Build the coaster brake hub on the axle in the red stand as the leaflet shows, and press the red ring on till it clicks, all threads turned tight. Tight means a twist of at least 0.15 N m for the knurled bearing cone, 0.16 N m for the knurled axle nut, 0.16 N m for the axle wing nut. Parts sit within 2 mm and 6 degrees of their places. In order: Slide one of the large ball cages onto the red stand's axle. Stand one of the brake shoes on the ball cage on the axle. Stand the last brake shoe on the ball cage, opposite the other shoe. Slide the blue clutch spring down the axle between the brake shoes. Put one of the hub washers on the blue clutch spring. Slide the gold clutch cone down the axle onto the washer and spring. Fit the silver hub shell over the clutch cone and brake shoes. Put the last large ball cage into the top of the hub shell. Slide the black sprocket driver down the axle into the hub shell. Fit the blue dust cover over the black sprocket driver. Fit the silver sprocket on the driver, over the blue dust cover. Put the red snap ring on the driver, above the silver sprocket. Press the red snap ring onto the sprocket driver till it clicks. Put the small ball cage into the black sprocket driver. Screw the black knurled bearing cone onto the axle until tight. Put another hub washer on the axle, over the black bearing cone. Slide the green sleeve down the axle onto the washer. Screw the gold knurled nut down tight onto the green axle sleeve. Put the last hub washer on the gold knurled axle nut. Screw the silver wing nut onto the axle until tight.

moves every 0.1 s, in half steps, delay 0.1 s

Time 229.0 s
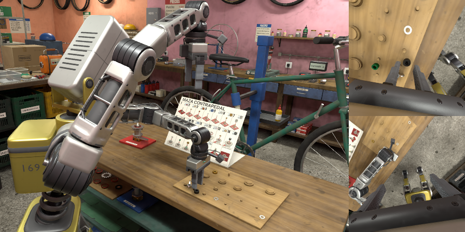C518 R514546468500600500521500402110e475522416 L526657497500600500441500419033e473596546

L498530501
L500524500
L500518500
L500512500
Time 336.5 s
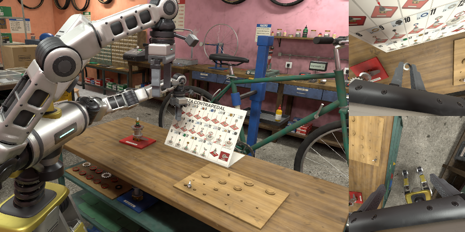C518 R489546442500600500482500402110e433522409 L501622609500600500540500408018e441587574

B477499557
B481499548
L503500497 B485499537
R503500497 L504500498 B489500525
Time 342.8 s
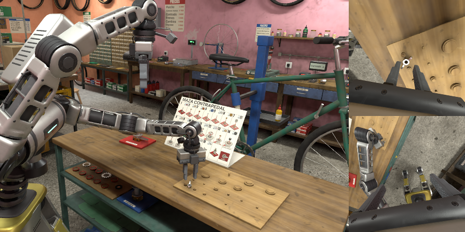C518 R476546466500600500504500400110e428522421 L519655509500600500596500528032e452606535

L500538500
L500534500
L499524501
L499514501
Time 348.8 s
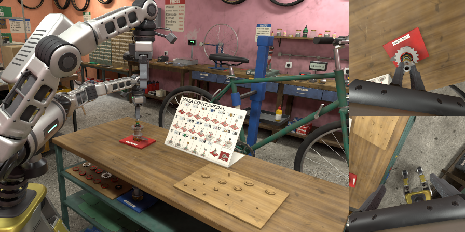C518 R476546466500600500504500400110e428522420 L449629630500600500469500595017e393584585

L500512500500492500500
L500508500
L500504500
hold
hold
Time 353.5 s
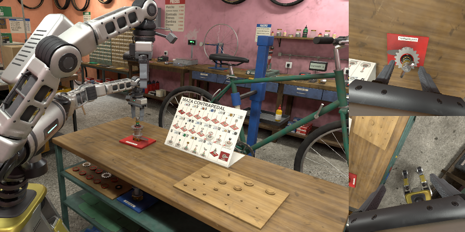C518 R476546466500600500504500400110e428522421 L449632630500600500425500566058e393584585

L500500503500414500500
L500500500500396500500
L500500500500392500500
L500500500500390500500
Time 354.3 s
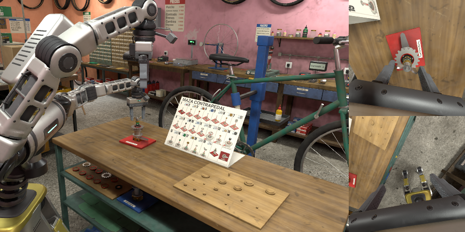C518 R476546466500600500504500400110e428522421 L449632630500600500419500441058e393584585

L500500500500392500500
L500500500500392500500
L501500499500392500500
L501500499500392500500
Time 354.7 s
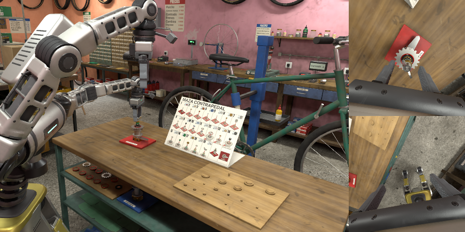C518 R476546466500600500504500400110e428522421 L449632630500600500487500401058e393584585

L500500500500394500500
L500500500500408500500
L500500500500428500500
L500500500500452500500
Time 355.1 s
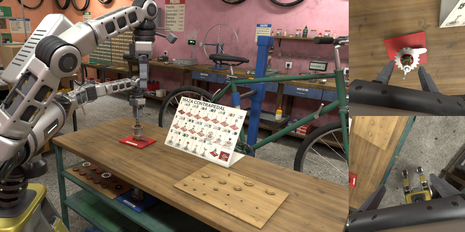C518 R476546466500600500504500400110e428522420 L449632630500600500559500420058e393584585

L500500500500470500500
L500500500500486500500
hold
hold
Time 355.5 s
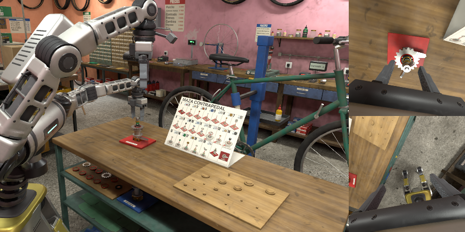C518 R476546466500600500504500400110e428522420 L449632630500600500578500438058e393584585

L500500500500500500460
L500500500500500500460
L500500500500500500460
L500500500500500500480
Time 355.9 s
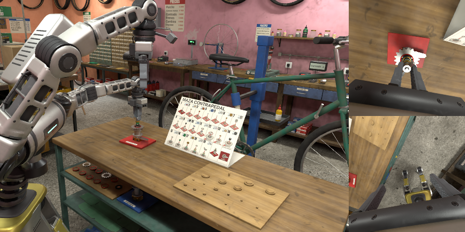C518 R476546466500600500504500400110e428522420 L449632630500600500578500438017e394584585

hold
hold
L500500500500508500500
L500500500500546500500
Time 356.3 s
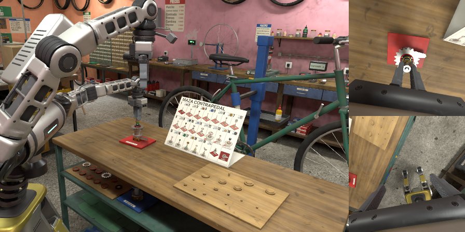C518 R476546466500600500504500400110e428522420 L449632630500600500577500436017e394584585

L500500500500586500500
L500500500500604500500
L500500500500608500500
L500500500500608500500
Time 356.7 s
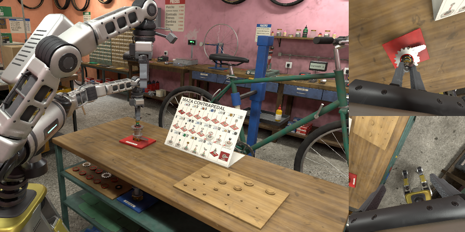C518 R476546466500600500504500400110e428522420 L449632630500600500516500401017e393584585

L499500501500608500500
L499500501500610500500
L499500501500610500500
L499500501500608500500
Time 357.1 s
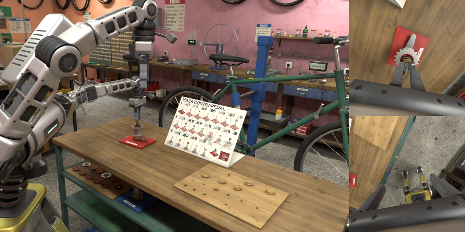C518 R476546465500600500504500400110e428522420 L449632630500600500447500415017e393584585

L499500501500608500500
L499500501500608500500
L499500501500608500500
L499500501500610500500
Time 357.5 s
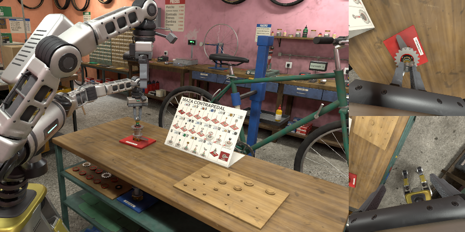C518 R476546466500600500504500400110e428522420 L449632630500600500402500480017e393584585

L500500503500606500500
L500500503500590500500
L501500501501572499500
L501500501501550499500
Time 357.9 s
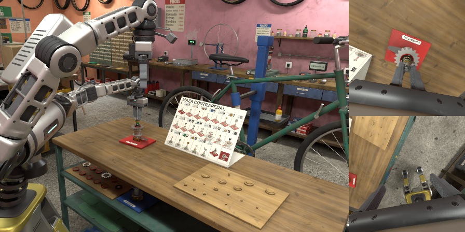C518 R476546465500600500504500400110e428522420 L449632630500600500413500550017e394584585

L501500501500530500500
L501500501500514500500
hold
hold
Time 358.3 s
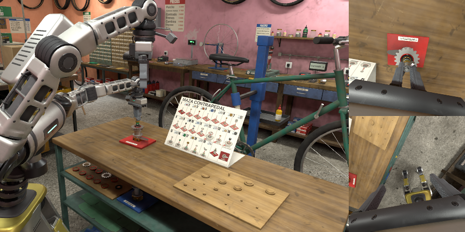C518 R476546466500600500504500400110e428522421 L449632630500600500425500566017e393584585

L501500501500500500540
L501500501500500500540
L500500500500498500533
hold
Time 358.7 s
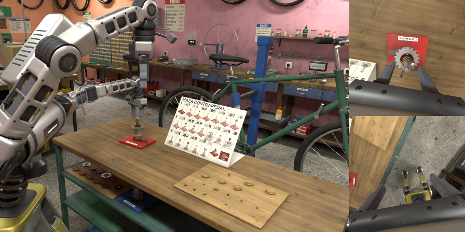C518 R476546466500600500504500400110e428522421 L449632630500600500425500566057e394585585

L500500500500492500500
L500500500500458500500
L500500500500418500500
L500500500500400500500
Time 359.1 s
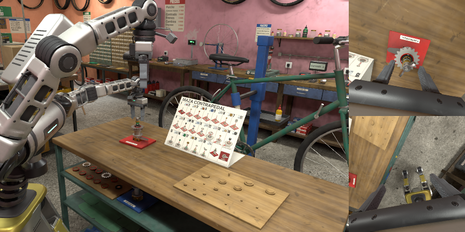C518 R476546466500600500504500400110e428522420 L449632630500600500412500548058e394585585

L500500500500396500500
L500500500500396500500
L500500500500396500500
L500500500500396500500
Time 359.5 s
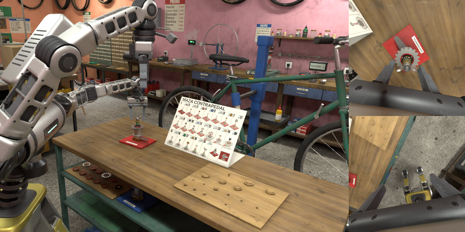C518 R476546466500600500504500400110e428522420 L449632630500600500404500473058e393585585

L500500500500396500500
L500500500500396500500
L500500500500396500500
L500500500500396500500
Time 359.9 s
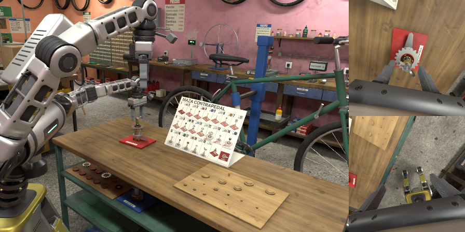C518 R476546466500600500504500400110e428522420 L449632630500600500451500413058e393585585

L500500500500396500500
L500500500500396500500
L500500500500396500500
L500500500500396500500
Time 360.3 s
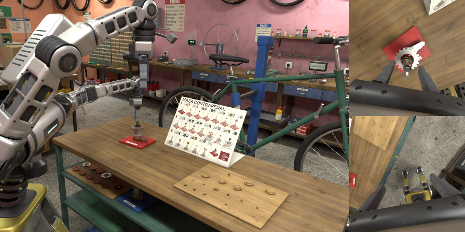C518 R476546466500600500504500400110e428522420 L449632630500600500527500404058e394585585

L500500500500396500500
L500500500500396500500
L500500500500396500500
L500500500500396500500
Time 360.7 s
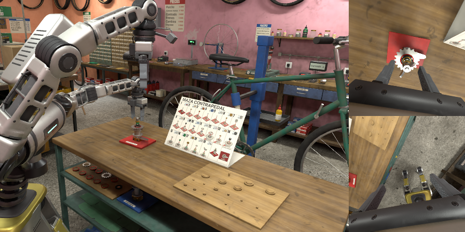C518 R476546466500600500504500400110e428522420 L449632630500600500587500450058e394585585

L500500500500396500500
L500500500500396500500
L500500500500396500500
L500500500500396500500
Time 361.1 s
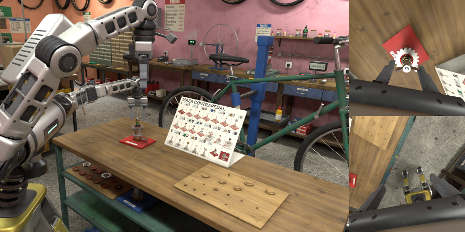C518 R476546466500600500504500400110e428522420 L449632630500600500597500526058e394585585

L500500500500396500500
L500500500500398500500
L500500500500398500500
L500500500500396500500
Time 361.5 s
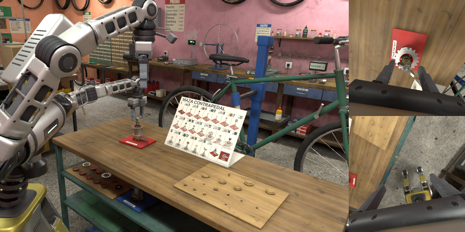C518 R476546466500600500504500400110e428522420 L449632630500600500551500586058e394585585

L500500500500398500500
L500500500500412500500
L500500500500430500500
L500500500500450500500
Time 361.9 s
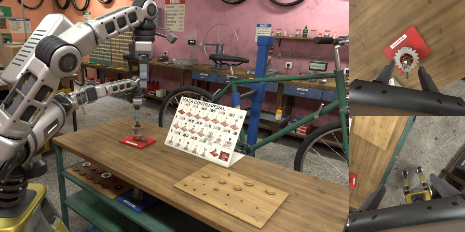C518 R476546466500600500504500400110e428522420 L449632630500600500478500598058e394586585

L500500500499470499500
L500500500499486499500
hold
hold
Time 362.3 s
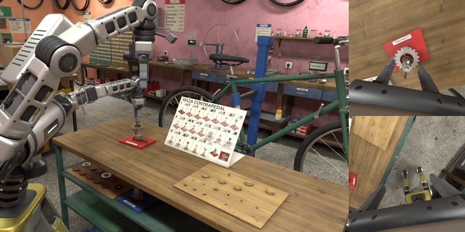C518 R476546466500600500504500400110e428522420 L449632630501600500464500593058e394586585

L500500500500500500460
L500500500500500500460
L500500500500500500460
hold
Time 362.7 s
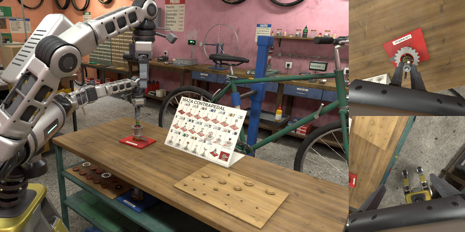C518 R476546466500600500504500400110e428522420 L449632630501600500464501593019e394586585

hold
hold
L500500500501508501500
L500500500501544501500
L500500500500582500500
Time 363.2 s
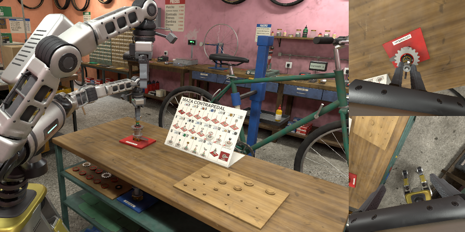C518 R476546466500600500504500400110e428522420 L449632630500600500466500594018e394586585

L499500501500600500500
L499500501501604499500
L499500501501604499500
L499500501500604500500
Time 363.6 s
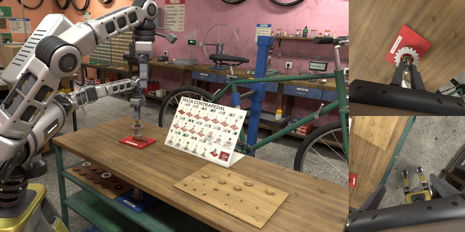C518 R476546465500600500504500400110e428522420 L449632630500600500534500594018e394586585

L499500501501604501500
L499500501503604500500
L499500501501602499500e496494501
L499500501500602500500
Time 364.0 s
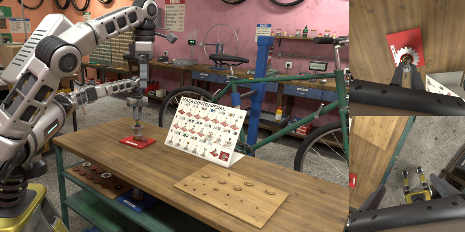C518 R476546466500600500504500400110e428522420 L449632630500600500590500543018e393586585

L500500503500604500500
L500500503500604500500
L500500503501604499500
L500500503501604499500
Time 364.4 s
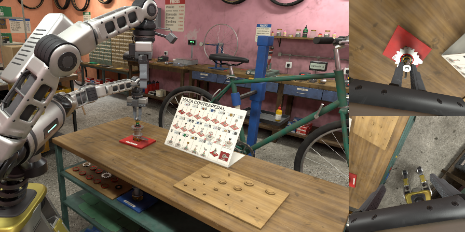C518 R476546465500600500504500400110e428521420 L449632630500600499595500468018e394585585

L501500501501604499500
L501500501501604499500
L501500501501604499500
L501500501501604499500
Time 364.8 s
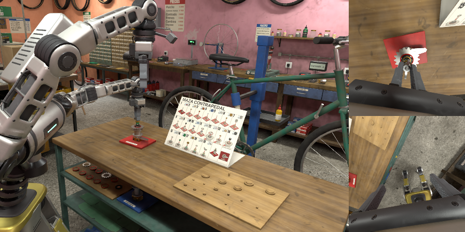C518 R476546466500600500504500400110e428521420 L449632630500600500545500411018e394585585

L501500501500604500500
L501500501500604500500
L501500501501604499500
L500500500501604499500
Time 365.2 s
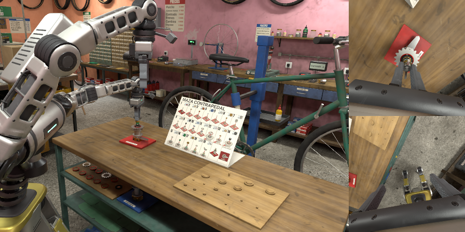C518 R476546466500600500504500400110e428521420 L449632630500600500469500405018e394585585

L500500500500604500500
L500500500500604500500
L500500500500604500500
L500500500500604500500
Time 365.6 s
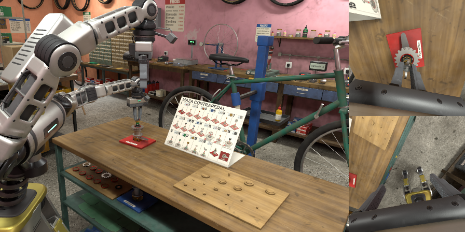C518 R476546466500600500504500400110e428521420 L449632630500600500407500463018e394585585

L500500500500604500500
L500500500500602500500
L500500500500588500500
L500500500501570499500
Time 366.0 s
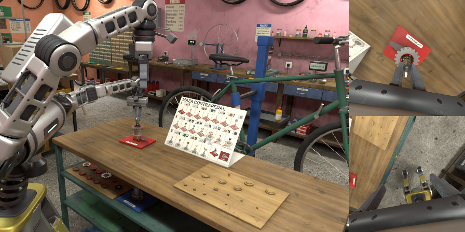C518 R476546466500600500504500400110e428521420 L449632630500600500404500529018e394585585

L500500500501548499500
L500500500500530500500
L500500500500514500500
L500500500500504500500
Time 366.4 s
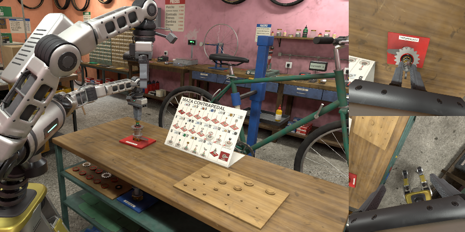C518 R476546466500600500504500400110e428521420 L449632630500600500423500563018e393585585

hold
hold
L500500500500500500540
hold
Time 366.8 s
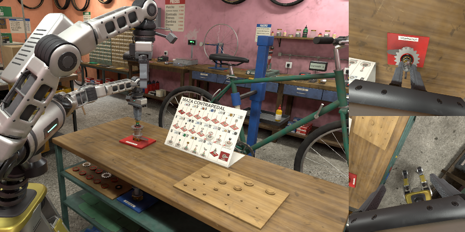C518 R476546466500600500504500400110e428521420 L449632630500600500424500565023e393585585

hold
hold
L500500500500476500500
L500500500500436500500
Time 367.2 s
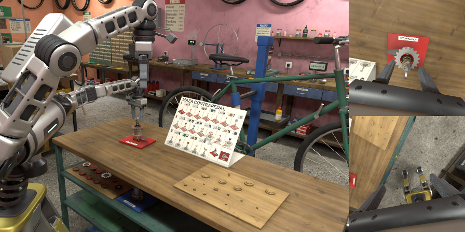C518 R476546466500600500504500400110e428521420 L449632630500600500423500563058e393585585

L500500500500408500500
L500500500500398500500
L500500500500396500500
L500500500500396500500
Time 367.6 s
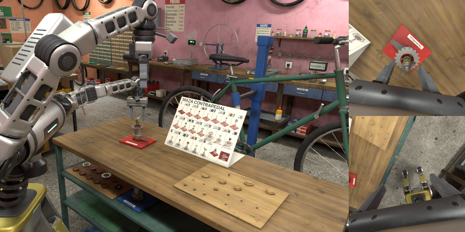C518 R476546466500600500504500400110e428521420 L449632630500600500400500491058e393585585

L500500500499396499500
L500500500499396499500
L499500501500396500500
L500500500500396500500
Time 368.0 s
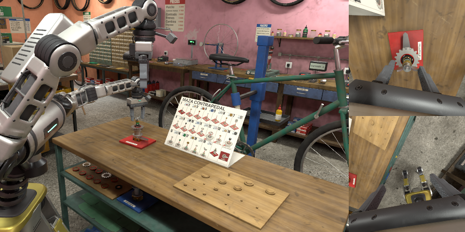C518 R476546466500600500504500400110e428521420 L449632630500600500436500423058e393585585

L500500500500396500500
L500500500500396500500
L500500500500396500500
L500500500500396500500
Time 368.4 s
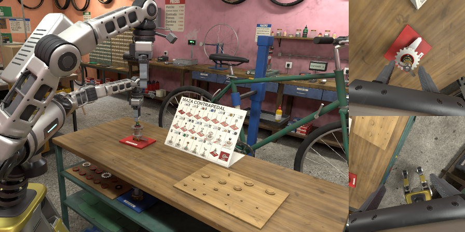C518 R476546466500600500504500400110e428521420 L449632630500600500498500400058e393586585

L500500500500396500500
L500500500500396500500
L500500500499396499500
L500500500499396499500
